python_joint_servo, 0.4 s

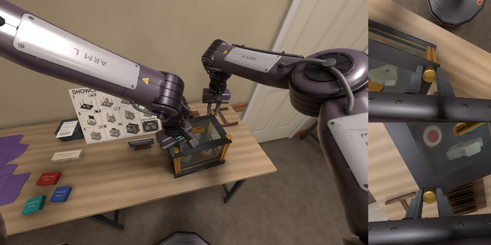R joints 109 4 -125 49 -77 35 134, 632 -105 205, 0 0 -100, -1 100 0, 23. L joints 139 11 -133 115 -43 31 -135, 415 49 203, 0 0 -100, -59 81 0, 23. Torso joints 750. Base. Head 3 46. Camera 137 4 642, 69 4 -72, 5 -100 0
right.servo_j([1.903, 0.065, -2.175, 0.862, -1.335, 0.619, 2.334])
right.gripper.move(0.023)
left.servo_j([2.419, 0.192, -2.315, 2.008, -0.750, 0.544, -2.349])
left.gripper.move(0.023)
torso.move(0.750)
base.move(0.000, 0.000, 0.000)
head.move(0.051, 0.797)

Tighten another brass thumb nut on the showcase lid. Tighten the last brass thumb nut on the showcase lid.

right.servo_j([1.887, 0.057, -2.153, 0.829, -1.370, 0.608, 2.620])
right.gripper.move(0.038)
left.servo_j([2.450, 0.167, -2.352, 2.012, -0.694, 0.560, -2.648])
left.gripper.move(0.038)
head.move(0.054, 0.797)
